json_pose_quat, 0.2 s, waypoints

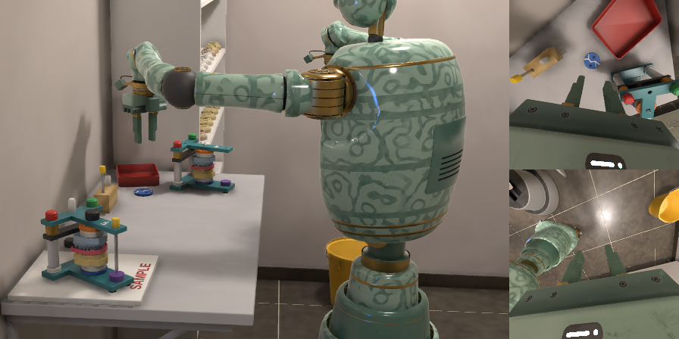R 416 -351 1041, -1 1 -100, 49 -87 -2, 40. L 583 302 1007, 0 0 -100, -13 -99 0, 35. Base. Camera -849 1653 1486, 59 -76 -28, -78 -62 3
{"right": {"position": [0.416, -0.351, 1.041], "rotation": [0.008, -0.968, -0.252, 0.003], "gripper": 0.040}, "left": {"position": [0.583, 0.302, 1.007], "rotation": [0.001, 0.998, -0.066, 0.001], "gripper": 0.035}, "base": [0.000, 0.000, 0.000]}

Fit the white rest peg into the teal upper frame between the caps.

{"left": {"position": [0.585, 0.351, 0.991], "rotation": [0.001, 0.999, -0.044, -0.001]}}
